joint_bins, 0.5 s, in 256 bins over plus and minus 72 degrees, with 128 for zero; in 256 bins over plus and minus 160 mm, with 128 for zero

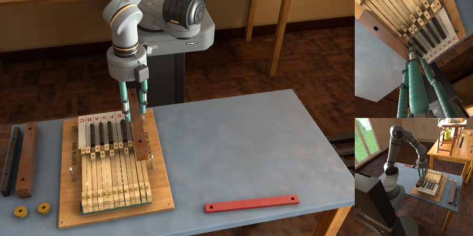R joints -25 68 16 127 -12 42 -54, 410 -128 141, 1 -1 -100, 1 -100 1, 45. Torso joints 717. Base. Camera 1219 -151 840, -72 14 -67, 19 98 0

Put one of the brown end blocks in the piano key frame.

122 128 130 133 130 120 136 70 128 128 128 128
